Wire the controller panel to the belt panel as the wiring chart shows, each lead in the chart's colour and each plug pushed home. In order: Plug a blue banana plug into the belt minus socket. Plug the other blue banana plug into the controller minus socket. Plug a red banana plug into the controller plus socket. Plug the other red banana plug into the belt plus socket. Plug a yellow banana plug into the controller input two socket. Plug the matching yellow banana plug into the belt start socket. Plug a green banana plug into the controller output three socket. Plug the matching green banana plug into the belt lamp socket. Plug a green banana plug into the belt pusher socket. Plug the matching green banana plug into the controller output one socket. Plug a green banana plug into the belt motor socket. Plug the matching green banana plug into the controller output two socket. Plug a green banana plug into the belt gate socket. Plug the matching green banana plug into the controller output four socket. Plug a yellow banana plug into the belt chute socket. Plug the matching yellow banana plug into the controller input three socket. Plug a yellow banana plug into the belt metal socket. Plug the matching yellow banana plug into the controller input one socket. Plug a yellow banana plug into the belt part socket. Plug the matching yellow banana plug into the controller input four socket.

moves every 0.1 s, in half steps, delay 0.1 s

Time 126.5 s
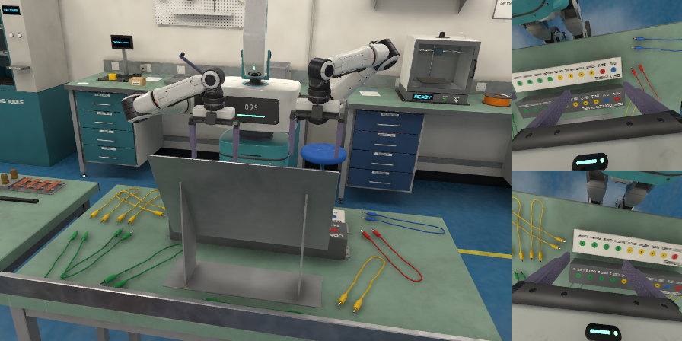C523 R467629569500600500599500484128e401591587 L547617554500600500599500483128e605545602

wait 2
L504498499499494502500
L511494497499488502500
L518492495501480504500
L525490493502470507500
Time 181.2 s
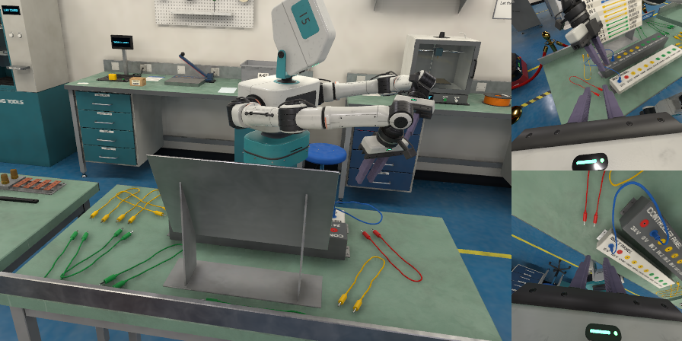C523 R589634543484590541406499465030e531585544 L620610570456564437418500557030e642585685

B514500500
hold
hold
hold
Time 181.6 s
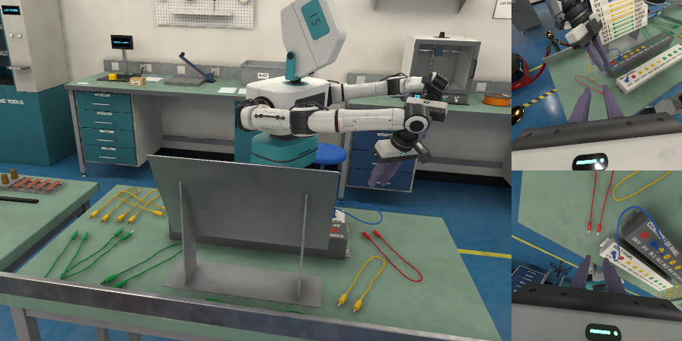C523 R594634538484590541406499465030e536585539 L626610565456564437418500557030e647586680

hold
hold
hold
hold
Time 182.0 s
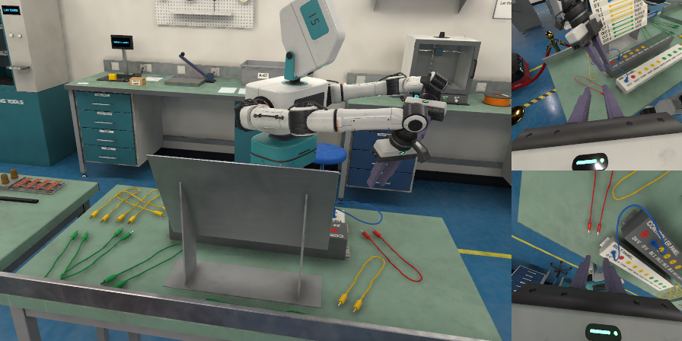C523 R594634538484590541406499465030e536585539 L626610565456564437418500557030e647586680

R500520500
R500546500500502500500
R500578500500504500500
R500604500500504500500
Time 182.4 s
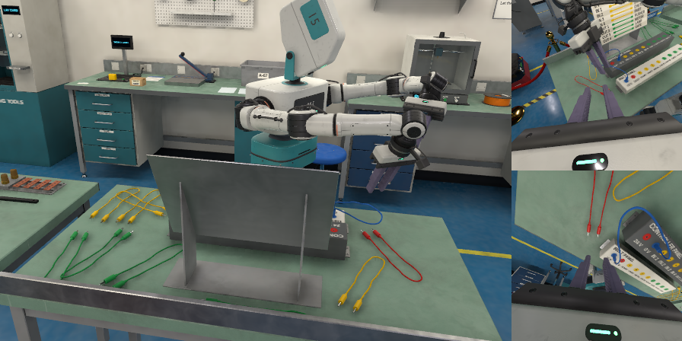C523 R594640538485590541406499466030e535587538 L626610565456564437418500557030e647586680

R500618500500504500500
R500614500500506500500
R500586500
R498554499
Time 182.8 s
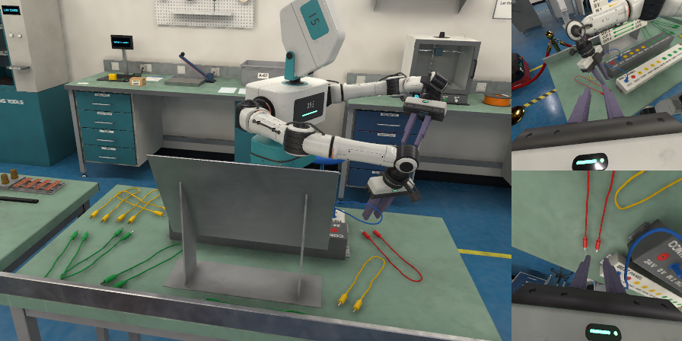C523 R594665539486590542405499470030e533598535 L626610565456564437418500557030e647586680

R501526498
R501510498
hold
hold
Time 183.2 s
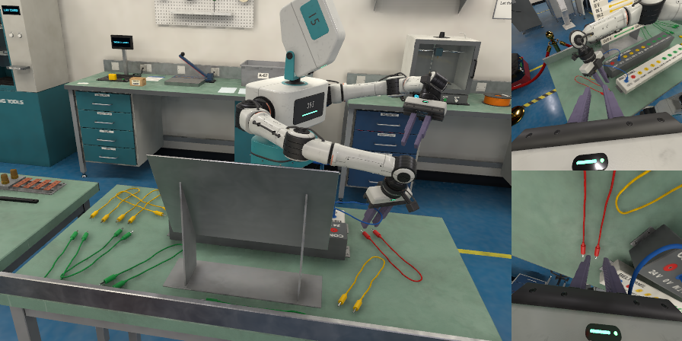C523 R594670538486590542405499470030e533602535 L626610565456564437418500557030e647585680

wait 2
R499508502
R499518502501502498500
R499532502
R500538500
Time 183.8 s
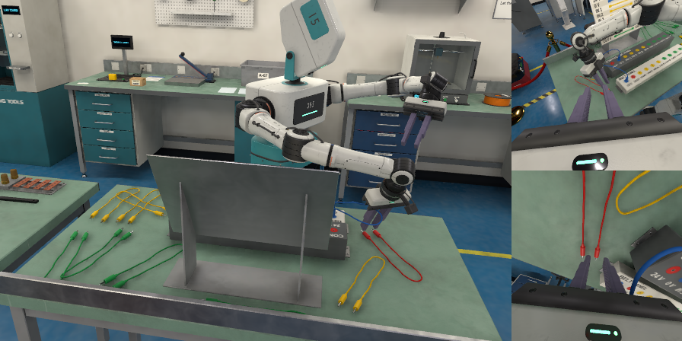C523 R594674539487590542404500471030e532604535 L626610565456564437418500557030e647586680

R500536500
R500530500
R500520500
R500512500
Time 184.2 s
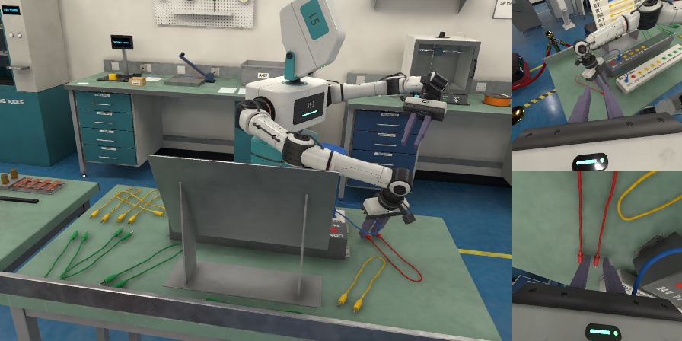C523 R594680539487590542404500471030e533607535 L626610565456564437418500557030e647586680

hold
R500502500500500500470
hold
hold
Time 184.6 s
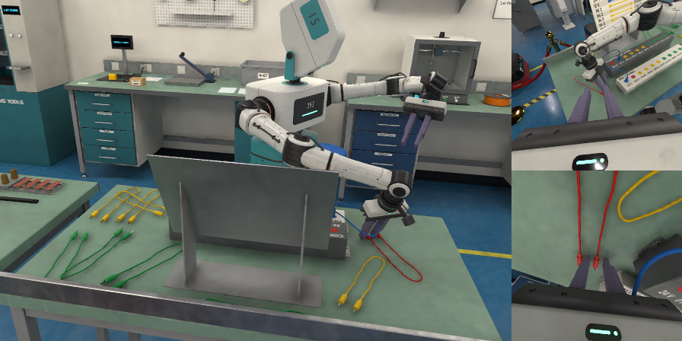C523 R594681539487590542404500471030e533607536 L626610565456564437418500557030e647585680

hold
hold
hold
R500496500
R500486500
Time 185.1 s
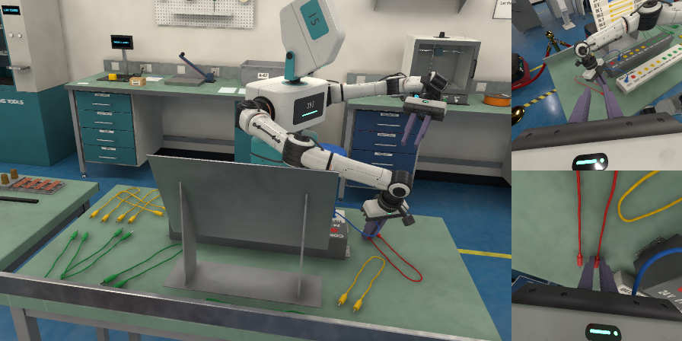C523 R594681539487590542404500471013e533607536 L626610565456564437418500557030e647586680

R500470500
R503446503497502495500
R507422506495504490500
R511402514493506481500 L500500500
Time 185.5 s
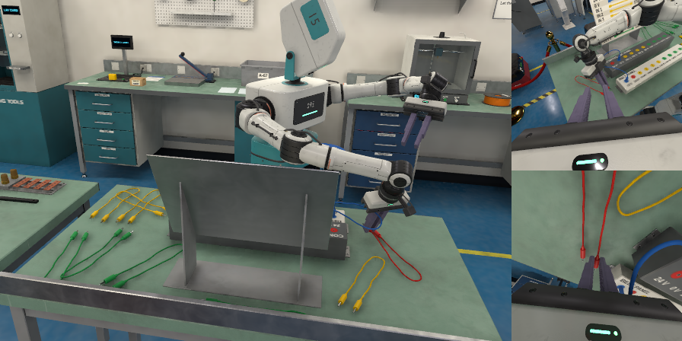C523 R595672539490591540404502472013e531604534 L626610565456564437418500557030e647586680

R517392520491508474500
R521388521490510470500
R522386523489510468500e439450486 L500500500500500500540
R522386523489510466500e442450491 L502500501500500500540
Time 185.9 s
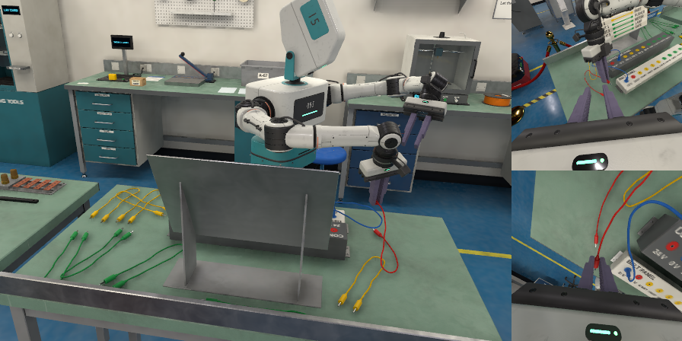C523 R598648543511594533405519477013e518593529 L626610565456564437418500557030e647586680

R522384523487510467500 L501500502500500500540
R522384523487510467500 L503500503500498500540
R522382523487510467500 L504500501500498500540
R521382521487510467500 L502500501500500500540
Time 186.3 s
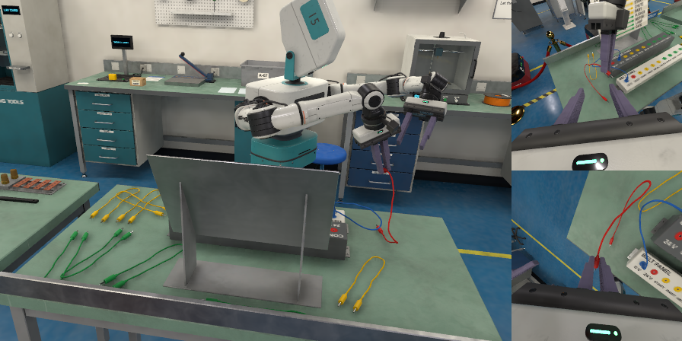C523 R603623548537590521411541481013e507583528 L626610565457564436417500556070e648586680

R519384520488510469500 L500500500500500500539
R514388517491508474500
R511392512492506483500
R507396506496502491500
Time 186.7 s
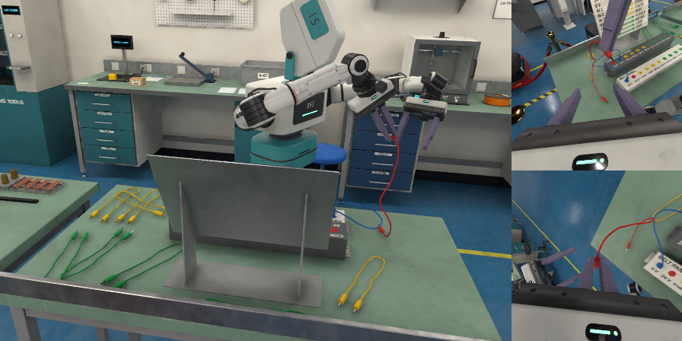C523 R607598552557582510420558483013e502575529 L627610565457564436417500556090e648586680

R501402502 L500500500
R500416500e519458522
R500430500e516458523
R502448501e513470519
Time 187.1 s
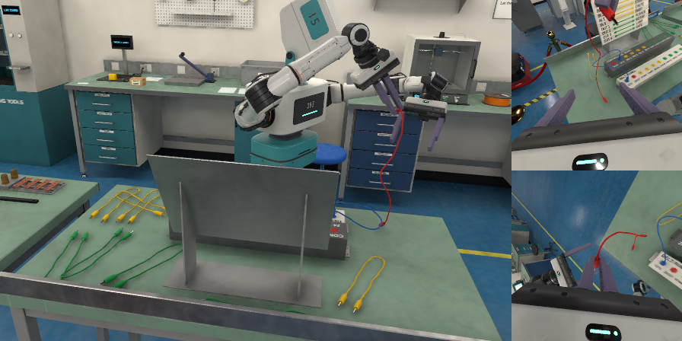C523 R607578553559580510421559483013e506566534 L627610565457564436417500556109e648586680

R500464500e513482512
R500472500
R500472500
R500472500
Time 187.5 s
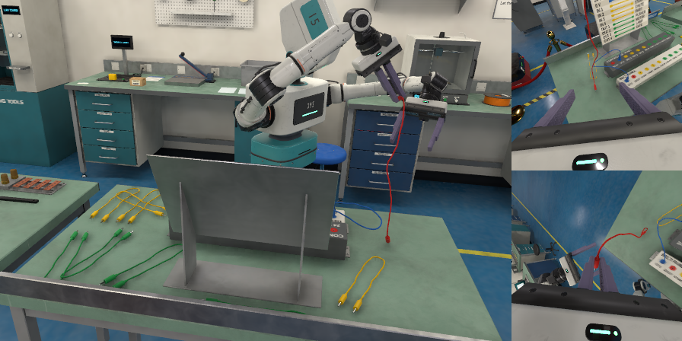C523 R607569553559580510421559483013e508561537 L627610565457564436417500556109e648586680

R500470500
R500464500
R500456500
R500444500
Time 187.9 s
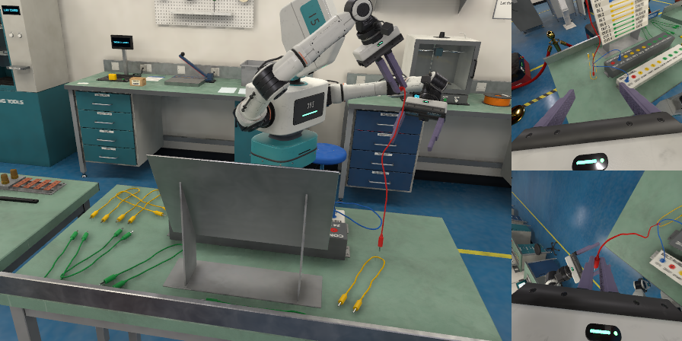C523 R607560553559580510421559483013e512556541 L627610565457564436417500556109e648586680

R500434500
R502430501
R502434501
R500452500
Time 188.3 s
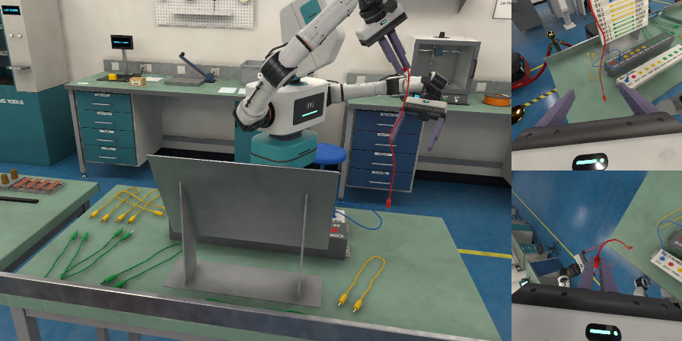C523 R607548553558580510421559483013e517550548 L627610565457564436417500556109e648586680

R500470500
R501484498
hold
hold
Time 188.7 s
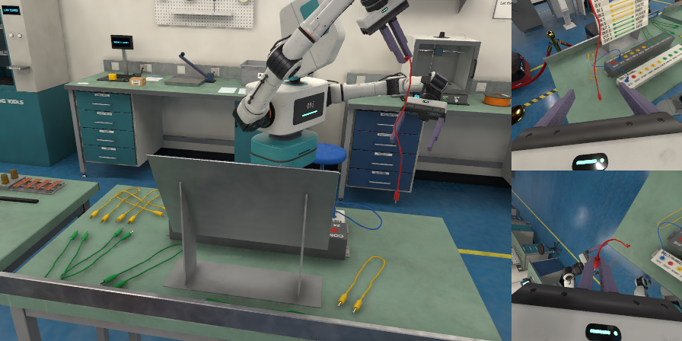C523 R607542553559580510421559483013e520545554 L627610565457564436417500556109e648586680

hold
hold
hold
hold
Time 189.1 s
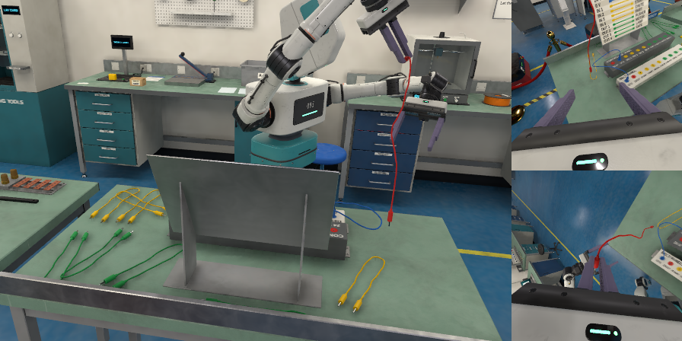C523 R607542553559580510422559483013e520545554 L627610565457564436417500556109e648586680

hold
hold
hold
hold
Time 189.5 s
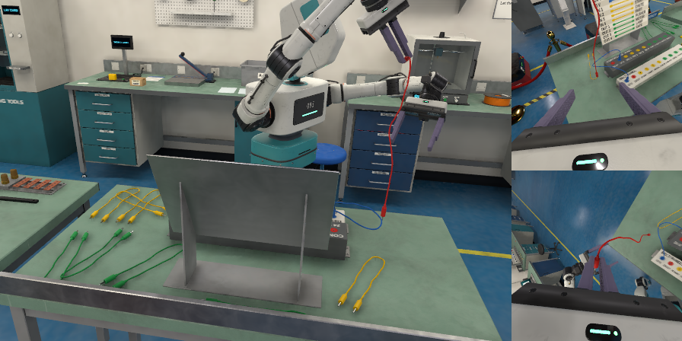C523 R607542553559580510421559483013e520545554 L627610565457564436417500556109e648586680

hold
hold
hold
hold
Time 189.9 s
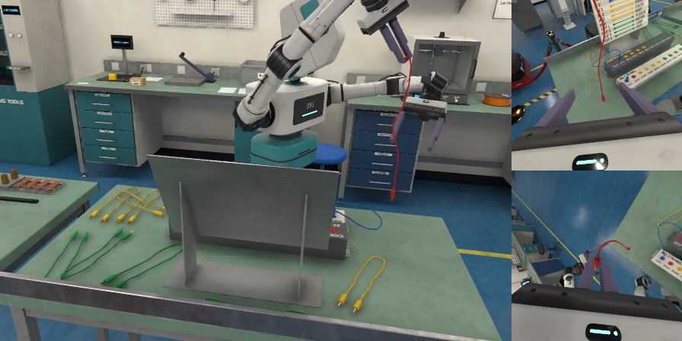C523 R607542553559580510422559483013e520545554 L627610565457564436417500556109e648586680

hold
hold
hold
hold
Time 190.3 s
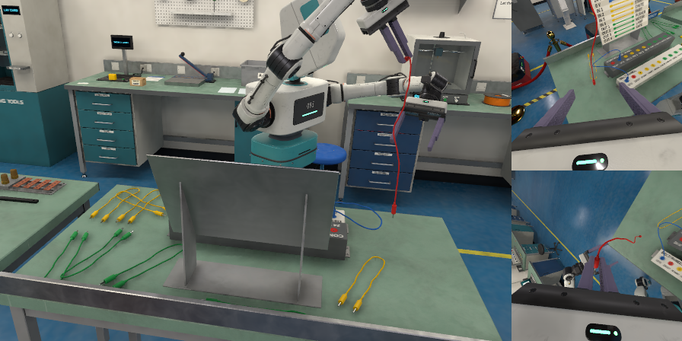C523 R607542553559580510421559483013e520545554 L627610565457564436417500556109e648586680

hold
hold
hold
hold
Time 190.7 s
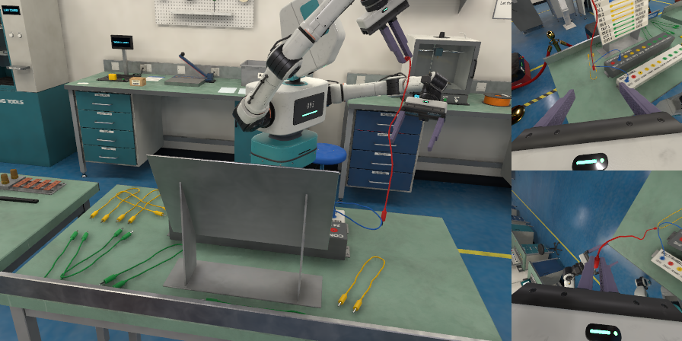C523 R607542553559580510422559483013e520545554 L627610565457564436417500556109e648586680

hold
hold
hold
hold
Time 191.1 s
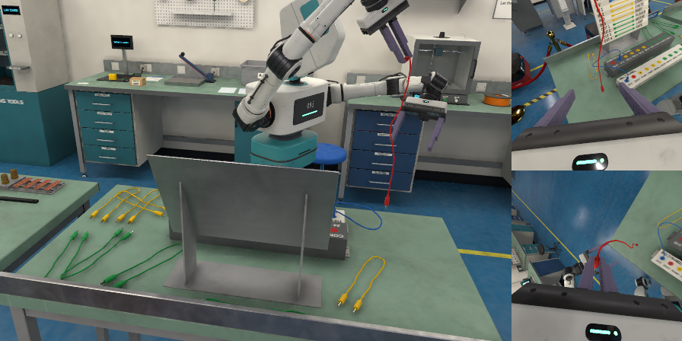C523 R607542553559580510422560483013e520545554 L627610565457564436417500556109e648586680

hold
hold
hold
hold
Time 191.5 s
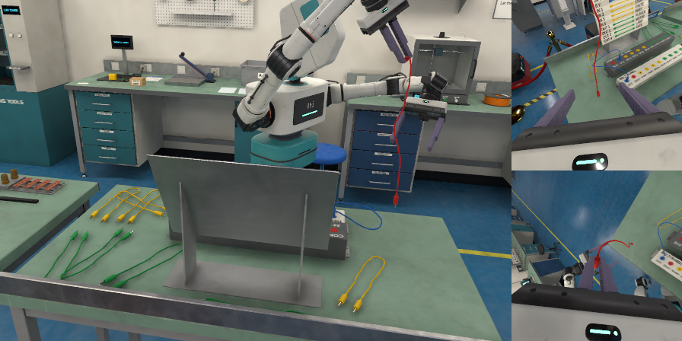C523 R607542553559580510422559483013e520545554 L627610565457564436417500556109e648586680

hold
hold
hold
hold
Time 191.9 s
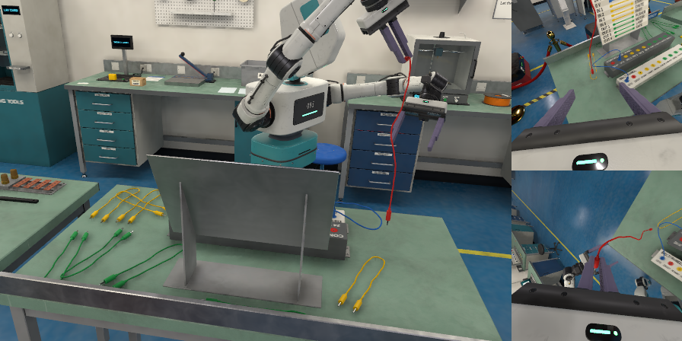C523 R607542553559580510421559483013e520545554 L627610565457564436417500556109e648586680

hold
hold
hold
hold
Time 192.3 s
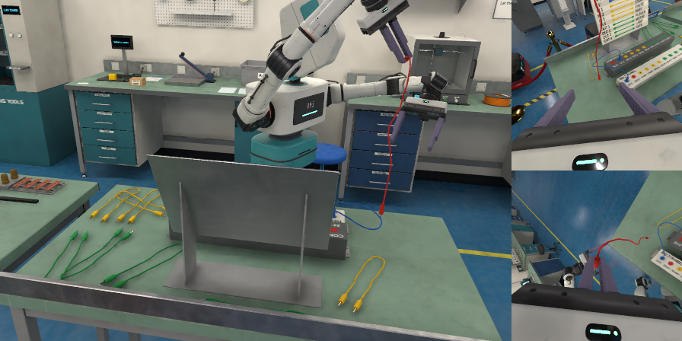C523 R607542553559580510422559483013e520545554 L627610565457564436417500556109e648586680

hold
hold
hold
hold
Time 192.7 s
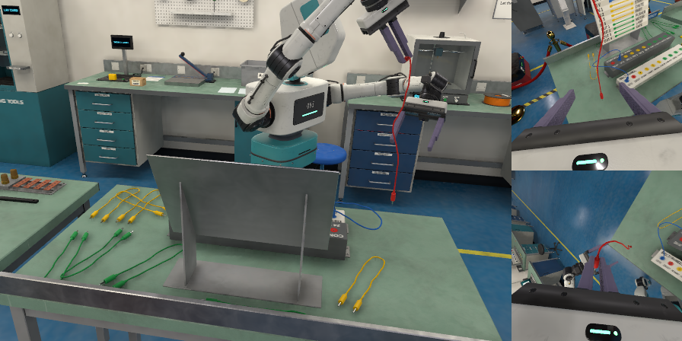C523 R607542553559580510422559483013e520545554 L627610565457564436417500556109e648586680

hold
hold
hold
hold
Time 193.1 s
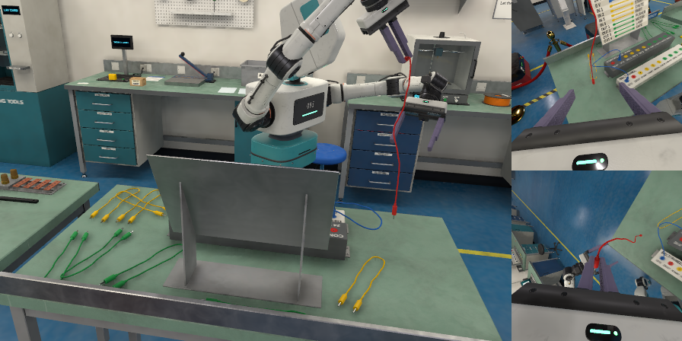C523 R607542553559580510422559483013e520545554 L627610565457564436417500556109e648586680

hold
hold
hold
hold
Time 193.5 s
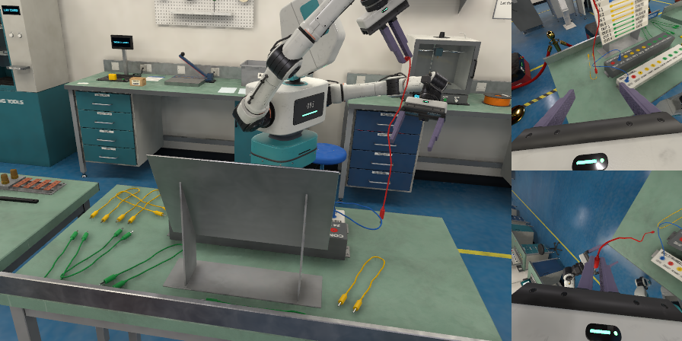C523 R607542553559580510422559483013e520545554 L627610565457564436417500556109e648586680

hold
hold
hold
hold
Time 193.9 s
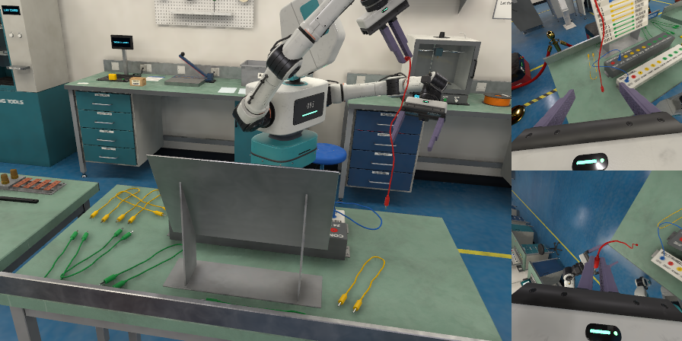C523 R607542553559580510422559483013e520545554 L627610565457564436417500556109e648586680

hold
hold
hold
hold
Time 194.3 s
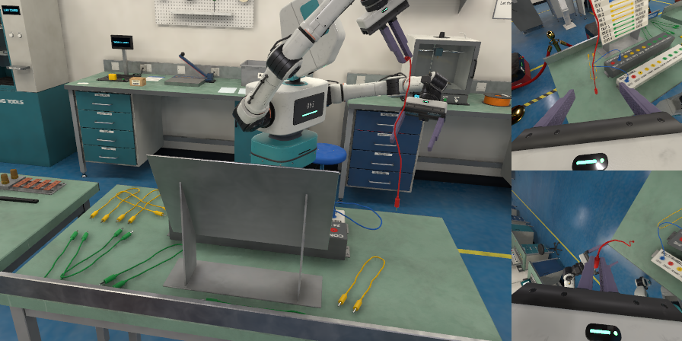C523 R607542553559580510422559483013e520545554 L627610565457564436417500556109e648586680

hold
hold
hold
hold
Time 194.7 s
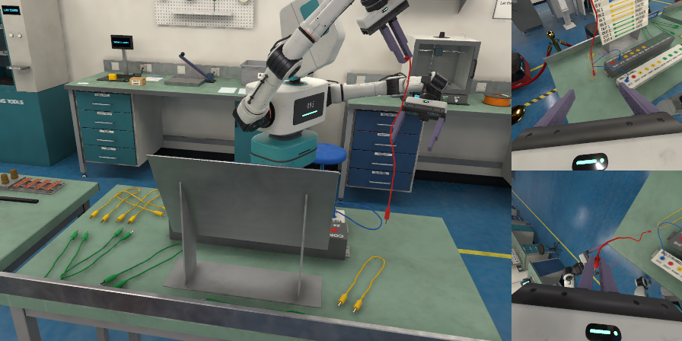C523 R607542553559580510421559483013e520545554 L627610565457564436417500556109e648586680

hold
hold
hold
hold
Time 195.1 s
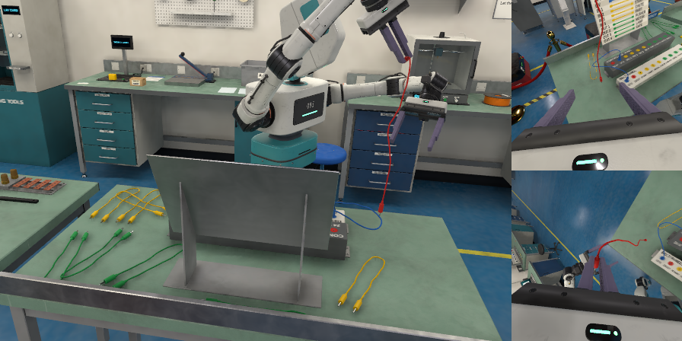C523 R607542553559580510422559483013e520545554 L627610565457564436417500556109e648586680

hold
hold
L499498498500502500500
L494496484500508500500
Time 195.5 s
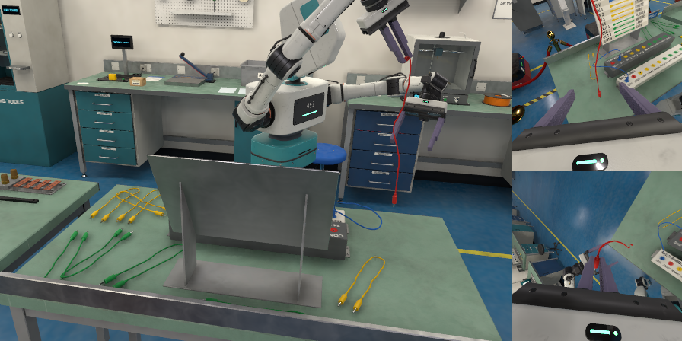C523 R607542553559580510422559483013e520545554 L627610565457564436417500556109e648586680

L489492466500514500500
L481490444501522498500
L475486430501528498500
L460488424500524500500
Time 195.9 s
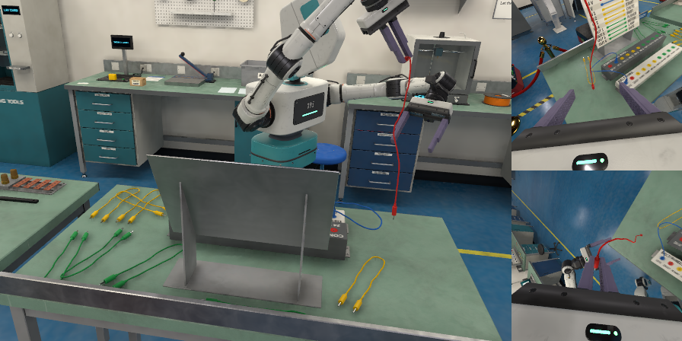C523 R608542553559580509421559483013e520545554 L624608556449564443426500567109e644585669

L446490422500518500500
L435494425
L427496429498502499460
L429498437498500499460
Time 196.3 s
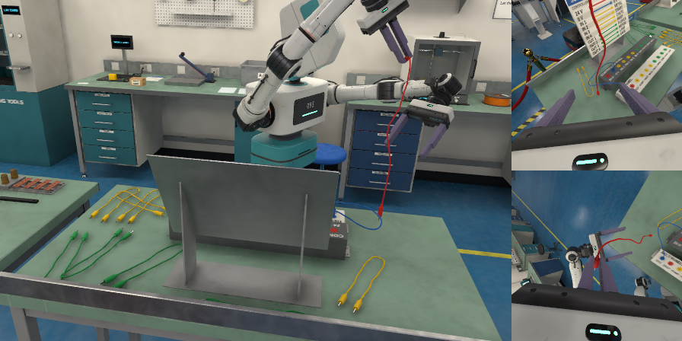C523 R607542552559580510421559483013e520545554 L611606540442564450434499575109e629583644

L434500449498498499460
L446504470
L462506495500498500460
L473508515500500500460
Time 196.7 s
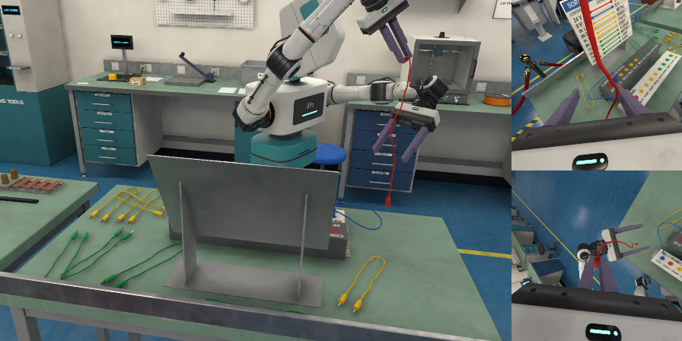C523 R607542553559580510422560483013e520545554 L598607531443564449434500575075e620583635

L476510524500500500460
L478514527500500500460
L479518527500500500472
L486526521e526508526
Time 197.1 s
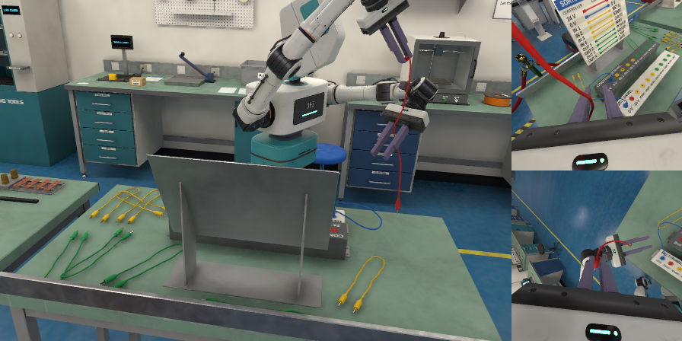C523 R607542553559580510422560483013e520545554 L592609536443565449434500575028e627584642

L492538514e520514518
L498548508e515520513
L501554504
L503556503
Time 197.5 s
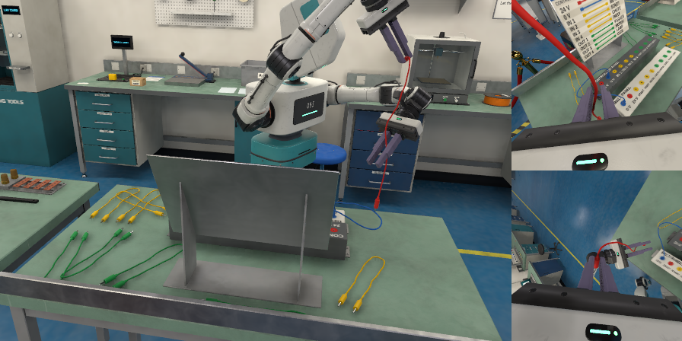C523 R607542553559580510422560483013e520545554 L591618538443564449434500575020e632587646

L503556503
L501556502
L503556503
L503554503
